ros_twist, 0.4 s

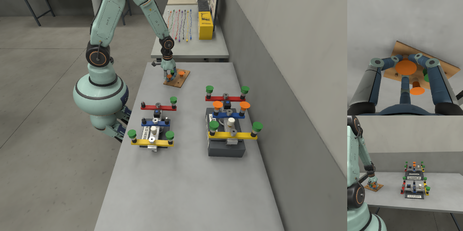R 330 109 30, 1 1 -100, 40 92 1, 13, tips 0 -14 146, 13 8 146, -12 7 145. Base. Camera 454 -877 723, -7 68 -73, 100 7 -3

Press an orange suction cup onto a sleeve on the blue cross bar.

twist: {linear: {x: -0.001, y: -0.001, z: 0.006}, angular: {x: 0.00, y: 0.00, z: 0.00}}
gripper: {position: 0.000}
thumb: {thumb_x: 0.000, thumb_y: 0.003, thumb_z: 0.000}
index: {index_x: -0.003, index_y: -0.002, index_z: -0.003}
middle: {middle_x: 0.001, middle_y: -0.002, middle_z: -0.001}
cmd_vel: {linear: {x: 0.000, y: 0.000}, angular: {z: 0.000}}
